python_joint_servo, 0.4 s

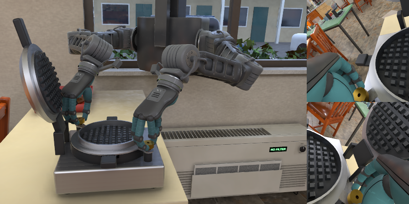R joints 90 8 -88 63 56 -74 65, 696 16 968, 0 0 -100, 100 -10 0, 22, tips 15 28 124, 24 65 125, 6 64 125, -10 41 59. L joints 73 35 -56 64 60 -68 10, 740 273 969, 0 1 -100, -98 22 1, 21, tips 16 -28 124, 24 -65 125, 6 -64 125, -10 -41 59. Torso joints 279. Base. Camera 1284 560 1261, -85 -43 -29, -46 89 2
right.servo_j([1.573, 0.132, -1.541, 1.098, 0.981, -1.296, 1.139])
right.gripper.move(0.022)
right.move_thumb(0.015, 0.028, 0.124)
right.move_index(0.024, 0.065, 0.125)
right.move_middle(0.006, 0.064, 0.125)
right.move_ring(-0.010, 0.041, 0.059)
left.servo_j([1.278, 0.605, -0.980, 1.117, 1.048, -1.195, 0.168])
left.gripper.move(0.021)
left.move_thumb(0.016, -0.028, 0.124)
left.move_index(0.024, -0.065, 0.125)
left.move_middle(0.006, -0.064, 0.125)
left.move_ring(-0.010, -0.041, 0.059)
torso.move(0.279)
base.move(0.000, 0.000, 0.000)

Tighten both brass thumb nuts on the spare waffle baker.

right.servo_j([1.575, -0.133, -1.537, 0.731, 0.905, -1.601, 1.575])
right.gripper.move(0.007)
right.move_thumb(0.017, 0.047, 0.118)
right.move_index(0.023, 0.058, 0.123)
right.move_middle(0.006, 0.056, 0.122)
right.move_ring(-0.010, 0.042, 0.056)
left.servo_j([1.349, 0.469, -0.874, 0.720, 1.410, -1.309, -0.745])
left.gripper.move(0.007)
left.move_thumb(0.017, -0.051, 0.116)
left.move_index(0.022, -0.054, 0.122)
left.move_middle(0.006, -0.053, 0.121)
left.move_ring(-0.010, -0.042, 0.056)
